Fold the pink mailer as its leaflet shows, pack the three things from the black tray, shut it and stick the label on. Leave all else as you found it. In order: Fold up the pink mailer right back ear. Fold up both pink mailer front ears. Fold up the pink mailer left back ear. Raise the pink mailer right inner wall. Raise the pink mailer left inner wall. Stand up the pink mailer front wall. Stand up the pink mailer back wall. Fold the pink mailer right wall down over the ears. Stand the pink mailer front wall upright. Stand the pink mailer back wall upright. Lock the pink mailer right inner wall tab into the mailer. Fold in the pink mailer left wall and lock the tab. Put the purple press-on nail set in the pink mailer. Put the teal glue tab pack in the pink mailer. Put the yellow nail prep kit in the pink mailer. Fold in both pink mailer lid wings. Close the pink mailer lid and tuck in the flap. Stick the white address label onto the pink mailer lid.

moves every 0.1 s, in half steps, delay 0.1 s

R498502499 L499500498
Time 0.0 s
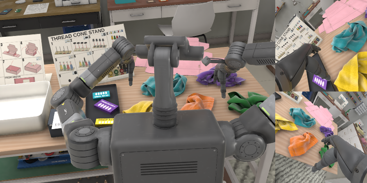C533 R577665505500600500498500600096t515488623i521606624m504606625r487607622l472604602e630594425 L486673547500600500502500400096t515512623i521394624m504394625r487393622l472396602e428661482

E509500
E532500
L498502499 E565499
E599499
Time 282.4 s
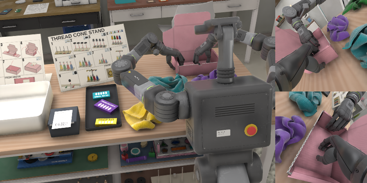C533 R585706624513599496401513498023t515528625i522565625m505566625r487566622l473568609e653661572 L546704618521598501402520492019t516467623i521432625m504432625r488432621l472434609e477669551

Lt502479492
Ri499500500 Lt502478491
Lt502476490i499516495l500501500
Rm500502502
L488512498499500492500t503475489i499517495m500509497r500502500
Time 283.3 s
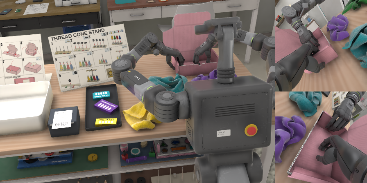C533 R585706624513599496401513497022t515528625i521565625m504566625r487566622l473568609e653661572 L546704618525597501404525492018t515465622i521432625m504432625r488432622l472434609e476670550

Rm500502502 L482508499504498466500i500522492m501513495l501504500
Rm500502502 L488506498501498484500t504474488i500524492m500514495r500505499
L494504499499496508500
Ri501501500 L502504500498496526500
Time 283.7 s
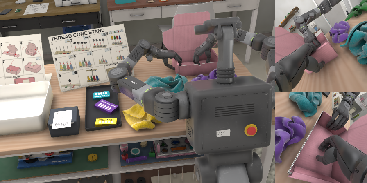C533 R584706624513599496401513497022t515528625i521565626m504566626r487566622l473568609e653661572 L545705618543590503410543493012t516461621i522435625m504435625r488434621l472432609e473678547

L504504501497498532500t503474487r500504499l500505499
L506506501496498536500t503472487i498522492m501512496l500505499e527450519
Ri500502500m500504502 L506508501496498538500
L504510501497498528500
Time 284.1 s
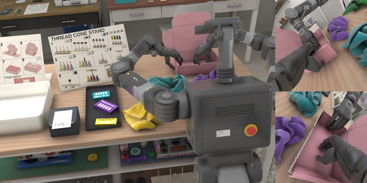C533 R585706624513599496401513497021t515528625i521565625m504564626r487566622l473568609e653661572 L545704618524597501403524492009t516462622i522438625m504438624r487437621l473436609e476671550

Lt504469484i498519492
Rm500504502 Lm500508497r500502500
Rm500505502
hold
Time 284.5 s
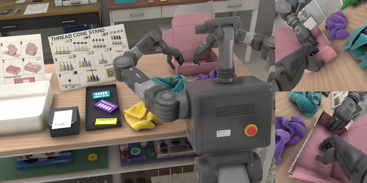C533 R585706624513599496401513497022t515528625i521566625m504565625r487566622l473568609e653661572 L546704618513599500401513491009t516463623i521439624m504439624r487438620l473439608e479666551

Lr501503499
hold
hold
Rm501505502 L494510499500500490500
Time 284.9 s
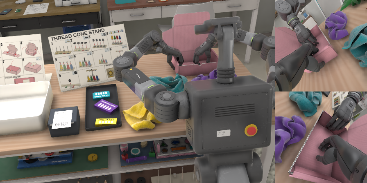C533 R585706624513599496401513498022t515528625i521566625m504565625r487566622l473568609e653661572 L546704618513599501401513491008t516463623i521440624m504440623r488439620l473439608e479666551

L490510500502500476500
Rm501506502 L490508500502500466500t504469484i500517494m501508498
Rm500506502 L490506498502498464500
L490506498502498464500e477540482
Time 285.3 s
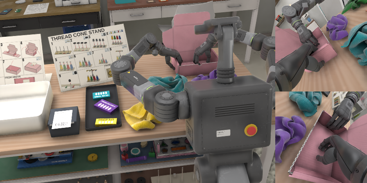C533 R585706624513599496401513498022t515528625i521566625m504565625r487566622l473568609e653661572 L545705618525597501404525492003t516459622i521441624m504441624r488440620l473438609e476671549

L492506499503498468500t503472485i497519492m500509496r500503499
L494506499502498486500
L498504500499498504500i498517494m500506497
L504504503499498518500
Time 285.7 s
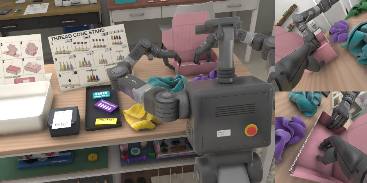C533 R585706624513599496401513498023t515528625i521567625m504566625r487566622l473568609e653661572 L545705617539592502408539493004t515461622i519442624m505442624r488441620l472436609e473676547

Ri499499500 L506504503498498526500
L508506501497498530500
L510506502497498532500t504472486i500518492m500509496l501502500
L508506501498498522500e522466514
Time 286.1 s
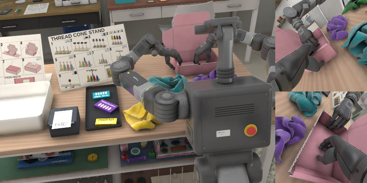C533 R585706624513599496401513498022t515528625i521566625m504566625r487566622l473568609e653661572 L545705618522598501403522492003t516459622i520441625m505441624r488440620l473438609e476670550

hold
L502508500
Ri500501501
hold
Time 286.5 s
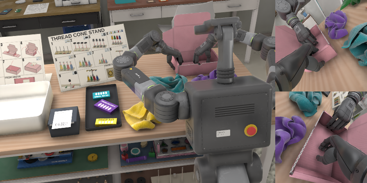C533 R585706624513599496401513498022t515528625i520565625m504566625r487566622l473568609e653661572 L545705618512599501401512491003t516460622i521442624m504442624r488441620l473439609e479666551

R504498499m499506503 L502508500499500504500
R505472497i501501501 L500508500499498508500
R503440494i501500500 L500508500498498510500
R501414492m500498499e485452495 L500508498498498514500
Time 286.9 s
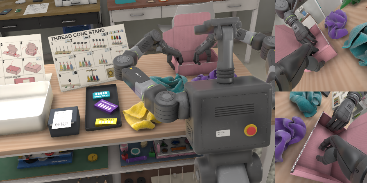C533 R585703624514599495401514497025t515528625i521567626m503571628r487566622l473568609e653660572 L545705618509600500401509491003t516460622i521442624m504442624r488441620l473439609e479665552

R498408489500504500500m501495498e485448493 L500510498500498512500
R492410488502510502500e492448488
R487432484505518505500e506462491 L498510498500500502500t503470484i499516493m500507497l499500500
R479458480507528507500m500499499
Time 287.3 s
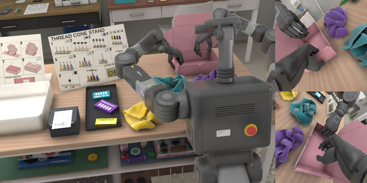C533 R584685622513599496401513502023t515528625i521566626m504567626r487566622l473568609e652651571 L545705618504600500401503490003t516460622i521442624m504442624r488441620l473439609e480663552

R475486478509534510500t500497500i500502500m500502500r500503500l500503500
R471498477509536510500m500502500
R471502477509536510500m500502500
R471502477509536510500
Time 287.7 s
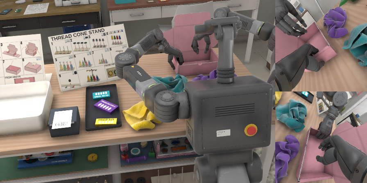C533 R579681618507600499403507525027t515526625i521568626m504568626r487569622l473570609e658647568 L545705618504600500401503491003t515460622i519442624m504442624r488441620l473440609e481663552

R472502475508538512500e521474483
R472502475508538512500e515468482
R471502477509538510500
R471502477509536510500
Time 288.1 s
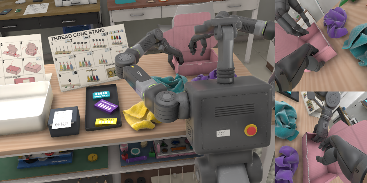C533 R573681614500600504413498549028t514525625i521568626m504568625r487569622l473571609e663643564 L545705618504600500401503491003t515460622i519442624m504442624r488441620l473440609e481663552

R470502475508536512500t501499500i500502500m500502500r500501500l500502500
R472504475508536512500
R472502475509538510500
R471502477509538510500t500499500e471458489
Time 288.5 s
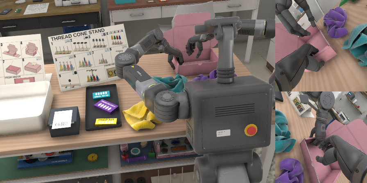C533 R567681609495599511428489568030t515525625i521570626m504570625r487570622l473572609e662636562 L545705618504600500401503491003t515460622i519442624m504442624r488441620l473440609e481663552

R469502477509538510500e467460490
R469504477508538512500e461466493
R466508474509538510500
R460510475507536509500
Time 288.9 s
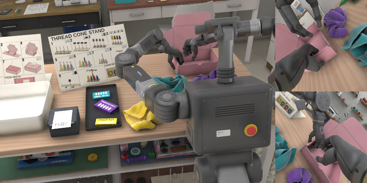C533 R561681605492598519448480583031t515524625i521570626m504570625r487570622l473572609e656629560 L545705618504600500401504491003t515460622i519442624m504442624r488441620l473440609e481663552

R455522478501530506500
R450534485494518501500
R459536493492508499500
hold
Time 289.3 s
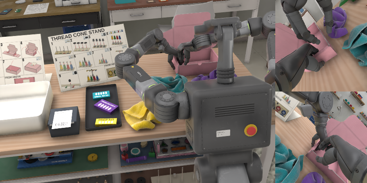C533 R552686602493598519464479591031t515524625i521570626m504570625r487570622l473572609e644627561 L545705618504600500401504491003t515460622i519442624m504442624r488441620l473440609e481663552

R496506499498500500500
hold
hold
hold
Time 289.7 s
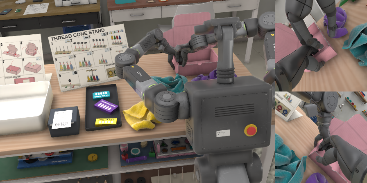C533 R550687602493598518464481591031t515524625i521570626m504570625r487570622l473572609e640628563 L545705618504600500401504491003t515460622i519442624m504442624r488441620l473440609e481663552

hold
R502502498
R504502501
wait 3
R504510503e500496498
R503516505
